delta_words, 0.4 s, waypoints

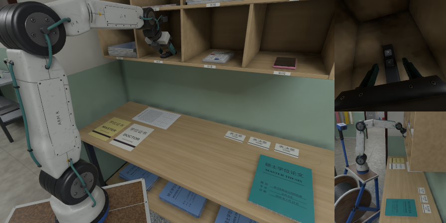R -12 179 968, 38 71 60, 85 0 -53, 66. Camera 1468, -3 48 88, 100 6 0

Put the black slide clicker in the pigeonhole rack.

R left 37 up 17 near 60 open 40
